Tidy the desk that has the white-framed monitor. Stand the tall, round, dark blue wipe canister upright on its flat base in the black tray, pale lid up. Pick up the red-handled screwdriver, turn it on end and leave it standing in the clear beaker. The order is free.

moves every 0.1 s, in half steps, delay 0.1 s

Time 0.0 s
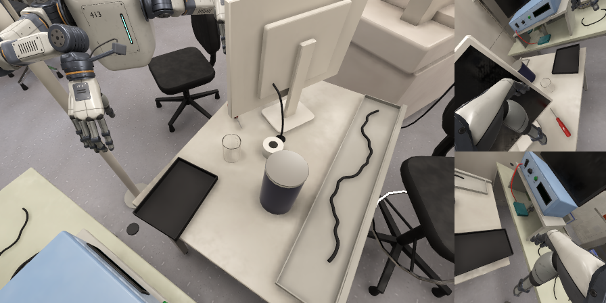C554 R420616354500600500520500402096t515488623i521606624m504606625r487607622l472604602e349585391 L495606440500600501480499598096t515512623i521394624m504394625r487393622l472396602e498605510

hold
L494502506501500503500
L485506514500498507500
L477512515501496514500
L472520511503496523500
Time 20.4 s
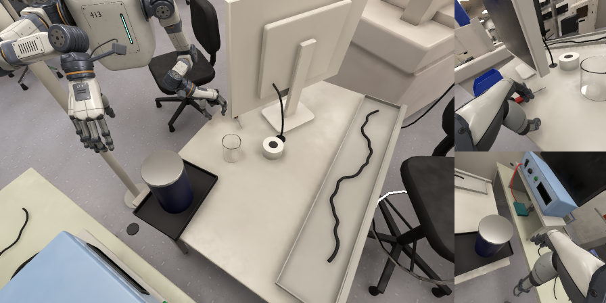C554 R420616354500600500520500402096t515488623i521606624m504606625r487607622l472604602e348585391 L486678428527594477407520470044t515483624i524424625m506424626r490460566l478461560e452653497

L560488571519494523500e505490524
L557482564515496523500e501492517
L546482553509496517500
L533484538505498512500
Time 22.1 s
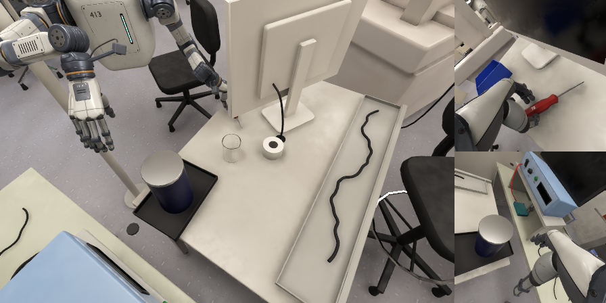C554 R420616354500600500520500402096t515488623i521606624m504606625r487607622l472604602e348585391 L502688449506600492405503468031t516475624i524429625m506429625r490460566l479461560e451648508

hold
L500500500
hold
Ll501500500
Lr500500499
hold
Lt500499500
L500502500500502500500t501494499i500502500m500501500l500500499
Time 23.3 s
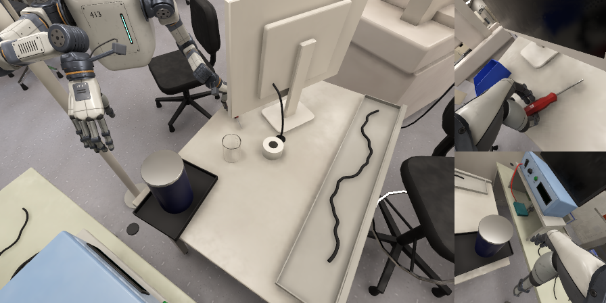C554 R420616354500600500520500402096t515488623i521606624m504606625r487607622l472604602e348585391 L502689449506599492405504469028t515473624i523430625m506430625r490460566l479461559e451648508

L500508500500500500500
L500500500
Lt500503501
hold
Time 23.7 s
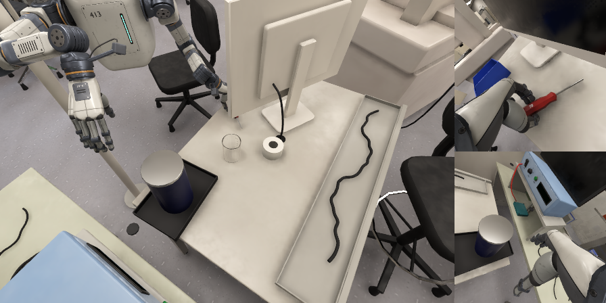C554 R420616354500600500520500402096t515488623i521606624m504606625r487607622l472604602e348585391 L502690449507599492405504469030t515475624i523430625m506430625r490460566l479461559e451648509

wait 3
Lt500496500i500504500m500504500
Lt500495500
Lt500495500i500504500m500504500
Lt500495500i500504500m500504500
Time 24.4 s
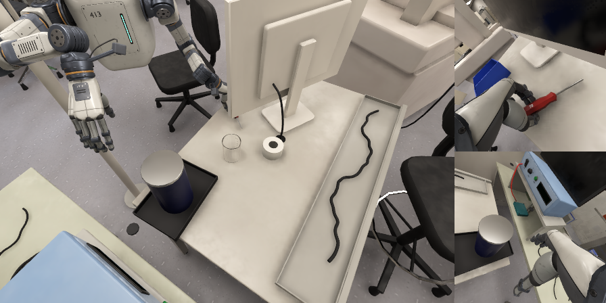C554 R420616354500600500520500402096t515488623i521606624m504606625r487607622l472604602e348585391 L502690449507599492405504469024t515473625i523434625m506433625r490460566l479461559e451648509

Lt500495500i500504500m500504500
Lt500499500i500505500m500504500
Lt500493498i500502499m500502499
Lt502479493i499508497m500508496r500499498l500499498
Lt504467486i498514495m499513494r500500497l501500497
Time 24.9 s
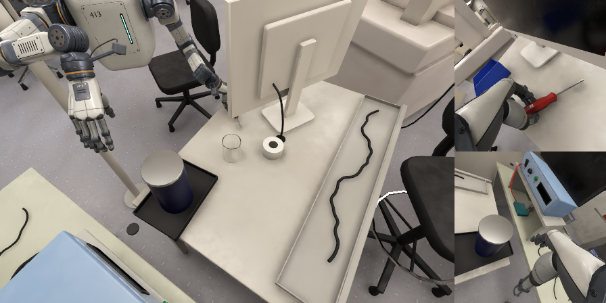C554 R420616354500600500520500402096t515488623i521606624m504606625r487607622l472604602e348585391 L502689449507599492405504469020t515472625i524437626m506436625r490460566l479461559e451648509

Lt504465484i497517494m499516493r500500497l501500497
Lt504465484i497518493m499517492r500500497l501500498
Lt504466485r500500497l500500498
Lr500500497l500500498
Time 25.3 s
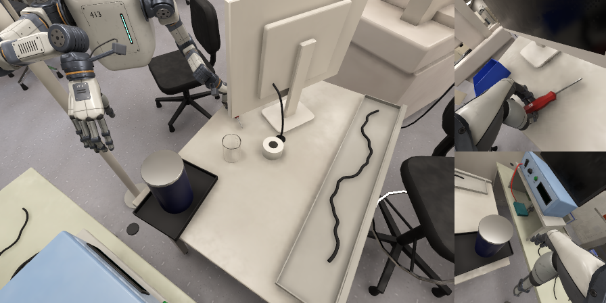C554 R420616354500600500520500402096t515488623i521606624m504606625r487607622l472604602e348585391 L502690449507599492405504469017t515468624i523436625m506436625r490460562l479461556e451648509

Lr500500497l500500498
hold
L501498498r500499497l500499498
L498486496501502498500
